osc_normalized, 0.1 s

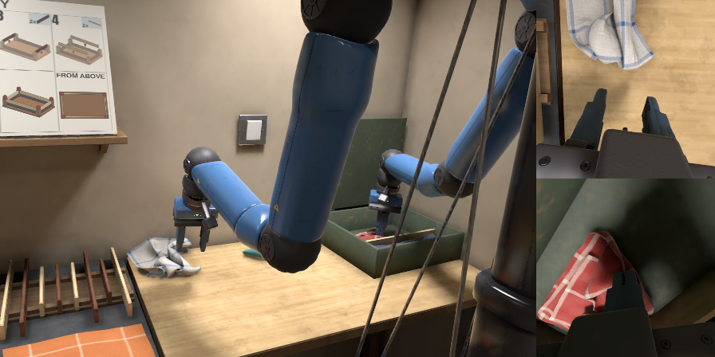R 582 -353 44, 6 1 -100, -62 -78 -4, 2. L 536 269 108, 31 0 -95, -17 -98 -6, 44. Base. Camera -424 577 549, 85 -45 -26, -45 -89 5

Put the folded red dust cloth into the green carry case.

[0.001, 0.006, 0.035, -0.001, -0.013, 0.015, 1.00, 0.000, 0.000, 0.000, 0.000, 0.000, 0.000, 0.06, 0.000, 0.000, 0.000]
